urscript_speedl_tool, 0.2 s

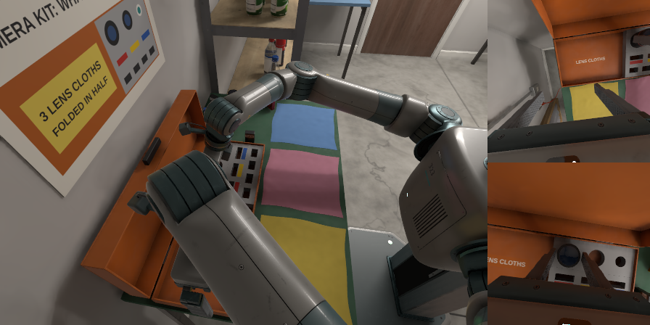R -125 629 475, -27 96 5, 16 0 99, 66. L -62 484 152, 0 100 0, 16 0 99, 128. Base. Camera 1503, -1 76 65, 100 2 0

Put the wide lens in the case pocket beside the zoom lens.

speedl(in_tool([0.010, 0.025, -0.102, -0.03, 0.00, 0.08]), a=5) # right
rq_move(129) # right
speedl(in_tool([0.000, 0.000, 0.000, 0.00, 0.00, 0.00]), a=5) # left
rq_move(0) # left
set_base([0.000, 0.000, 0.00])
